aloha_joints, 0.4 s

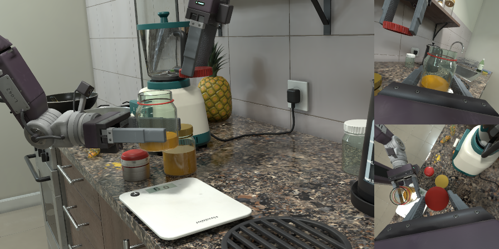R joints 37 54 52 15 84 -127, 468 -416 243, 3 30 -95, 100 -6 1, 67. L joints -49 89 66 138 72 16, 343 -394 141, 2 -100 0, -100 -2 0, 75. Torso joints 831. Camera -389 -684 327, 92 32 -22, 31 -95 -6
[-0.858, 1.558, 1.161, 2.408, 1.250, 0.280, 0.68, 0.652, 0.939, 0.905, 0.261, 1.466, -2.211, 0.61, 0.831]

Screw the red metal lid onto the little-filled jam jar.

[-0.858, 1.556, 1.163, 2.409, 1.250, 0.280, 0.59, 0.661, 0.677, 1.348, 0.171, 1.377, -2.606, 0.52, 0.831]
